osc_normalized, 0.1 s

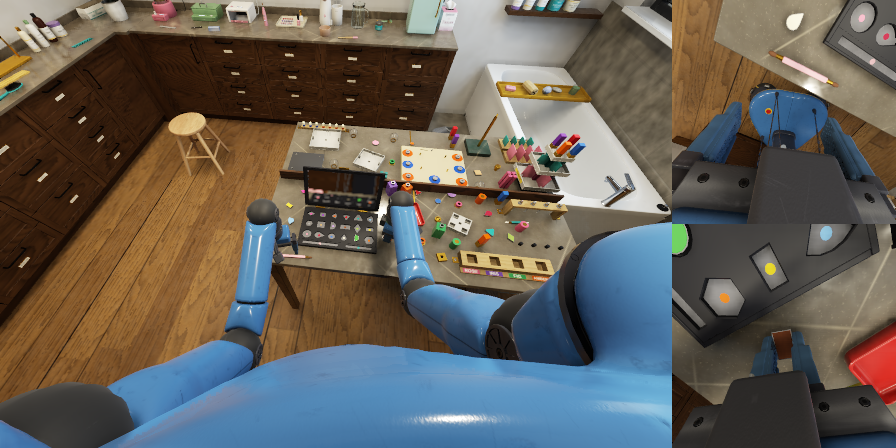R 530 -303 17, 0 0 -100, 81 -59 0, 20. L 481 105 132, 0 0 -100, 0 -100 0, 94. Base. Camera 99 -13 864, 53 -10 -84, -18 -98 0

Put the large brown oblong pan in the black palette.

[0.001, 0.000, 0.085, 0.000, 0.000, 0.000, 0.65, 0.000, 0.000, 0.000, 0.000, 0.000, 0.000, -1.00, 0.000, 0.000, 0.000]
